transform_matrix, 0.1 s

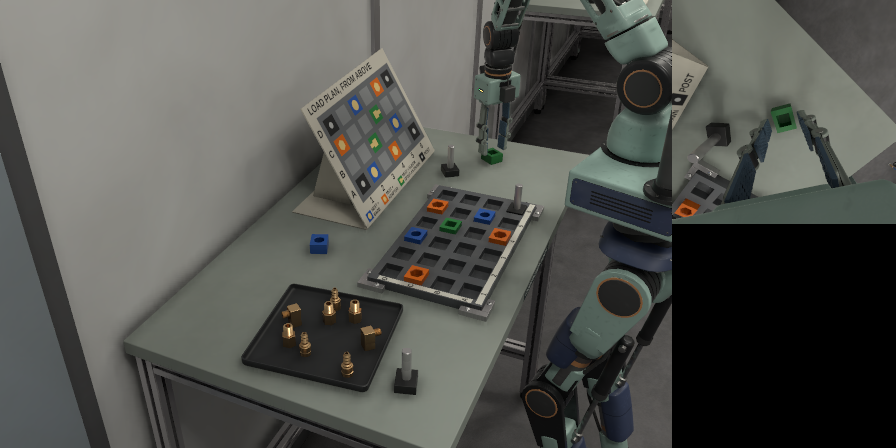R 437 -128 49, -1 0 -100, -34 -94 1, 48. Base. Camera -430 1372 871, 59 -62 -53, -74 -67 -4
matrix: 0.940 -0.341 -0.010 0.437 -0.342 -0.940 -0.003 -0.128 -0.008 0.006 -1.000 0.049; gripper: 0.048
base: 0.000 0.000 0.000

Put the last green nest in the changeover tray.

matrix: 0.940 -0.342 -0.009 0.437 -0.342 -0.940 -0.002 -0.128 -0.008 0.005 -1.000 0.040; gripper: 0.024
